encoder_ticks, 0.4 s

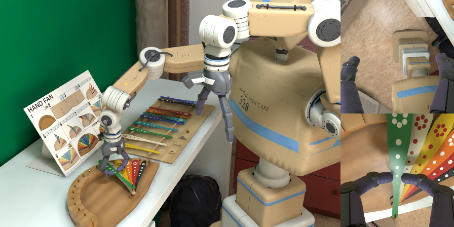R joints 95 15 -121 56 -65 19 -61, 504 -265 779, 0 0 -100, -97 -25 0, 12, tips 0 -15 130, 0 14 130. L joints 165 0 -144 84 -51 77 -106, 373 168 1168, 0 0 -100, 0 -100 0, 126, tips 0 75 146, 0 -74 147. Torso joints 437. Base. Camera 887 960 1678, -39 -80 -46, -90 44 0
3133,2223,669,2681,1303,2265,1353,12,0,-15,130,0,14,130,3925,2048,408,3004,1467,2923,845,126,0,75,146,0,-74,147,437,0,0,2048

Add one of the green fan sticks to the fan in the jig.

3118,2222,667,2674,1315,2258,1352,0,0,-11,127,0,10,129,3925,2048,408,3004,1467,2924,845,126,0,75,146,0,-74,147,437,0,0,2048
